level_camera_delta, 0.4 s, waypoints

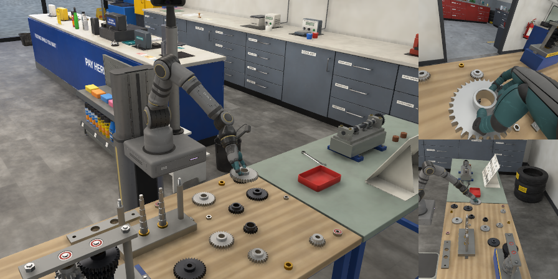R 131 734 1317, 51 85 -16, -30 0 -95, 20, tips 12 17 92, 14 60 93, 5 38 53. Base. Camera 1733, 0 41 91, 100 0 0

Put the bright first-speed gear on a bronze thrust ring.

R420440500500505500486t504523489i504477486m500500500 B499500500
